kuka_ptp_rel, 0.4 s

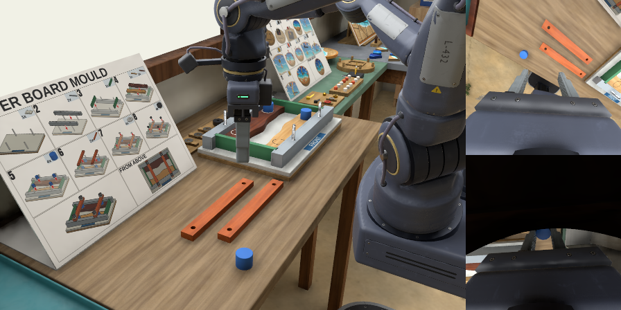R joints 16 60 15 39 -33 81 -4, 650 -355 81, 0 0 -100, 0 -100 0, 28. L joints -49 -5 -51 116 -26 69 36, 330 299 192, 0 0 -100, 48 -88 0, 62. Torso joints 449. Base. Camera 5 892 515, 45 -77 -45, -86 -50 0

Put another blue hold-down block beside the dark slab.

R: PTP_REL {A1 -5.53, A2 -8.57, A3 -0.06, A4 12.71, A5 1.12, A6 -1.03, A7 8.93}
R: GRIP(0.2)
L: PTP_REL {A1 -0.01, A2 0.05, A3 -0.01, A4 -0.04, A5 0.04, A6 0.01, A7 -0.02}
